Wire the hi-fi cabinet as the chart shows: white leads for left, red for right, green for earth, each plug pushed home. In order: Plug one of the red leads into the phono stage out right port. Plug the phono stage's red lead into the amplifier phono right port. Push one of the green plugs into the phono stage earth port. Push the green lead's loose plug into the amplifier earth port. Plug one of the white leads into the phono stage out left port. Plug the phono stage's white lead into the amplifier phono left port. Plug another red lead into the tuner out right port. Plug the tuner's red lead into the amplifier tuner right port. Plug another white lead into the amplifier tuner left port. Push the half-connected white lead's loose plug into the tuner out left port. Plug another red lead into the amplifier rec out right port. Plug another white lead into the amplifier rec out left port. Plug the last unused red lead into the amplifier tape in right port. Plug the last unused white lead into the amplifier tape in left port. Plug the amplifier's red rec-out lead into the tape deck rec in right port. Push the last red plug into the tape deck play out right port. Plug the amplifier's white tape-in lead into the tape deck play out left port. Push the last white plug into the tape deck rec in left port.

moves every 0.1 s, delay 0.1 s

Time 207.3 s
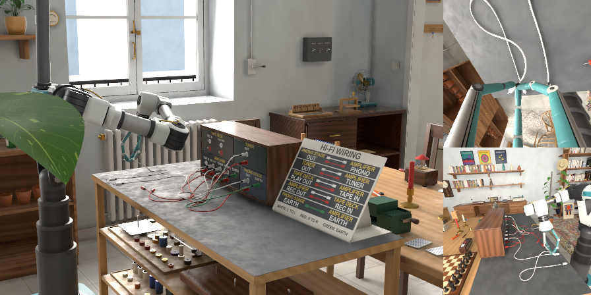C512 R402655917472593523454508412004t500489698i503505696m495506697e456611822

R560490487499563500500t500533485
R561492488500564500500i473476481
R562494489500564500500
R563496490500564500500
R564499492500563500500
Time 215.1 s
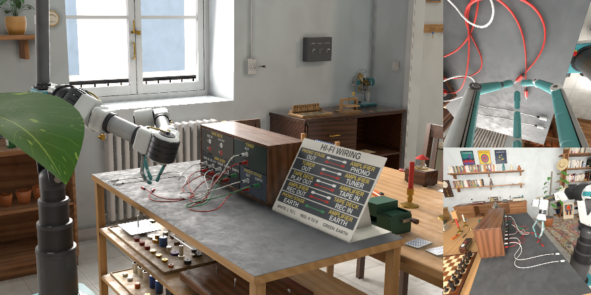C512 R428667866505594533400505504023t500482699i515509699m485509700e451608756

R499529519489513505500
R496517500
R495508487
R496503480
R496501479501499499500
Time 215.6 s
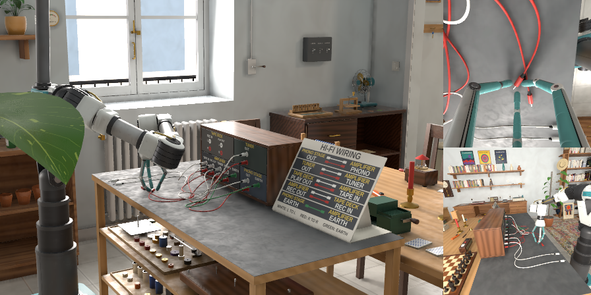C512 R428676869503598520402500518023t500481699i514509699m484510700e453616772

R496499482508490495500
R497499487515481491500i505501502
R498501492514482491500
R498504496510488494500i507501502
Ri508501503
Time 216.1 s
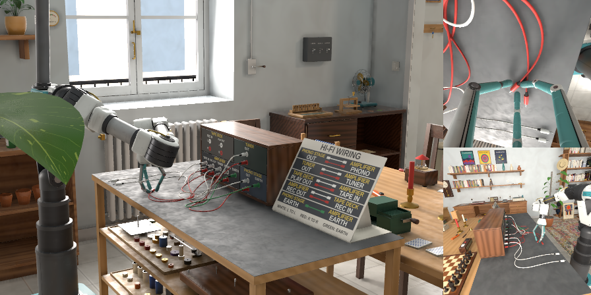C512 R427676864506594533400506503022t500481699i511509698m484510700e450612757

R499504501i510501503
Ri512501504
Ri513502504
Ri514502504
Ri515502505
R500503501499500500500t500502500i509501504m502499500
R500501502494504502500t500506498i499497500m508495497
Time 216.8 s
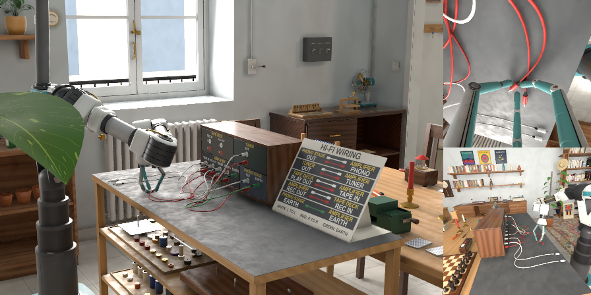C512 R427676864506593536400506500022t500481699i511508698m484510700e449611754

R501498502489508504500t500513495i488491495m517490493
R505497503489510505500t500499501i505500502m499501501
R510496501490509504500i508502503m493503503
R515496499t500496502i510503503m490503503
R516497497i507502502m497501500
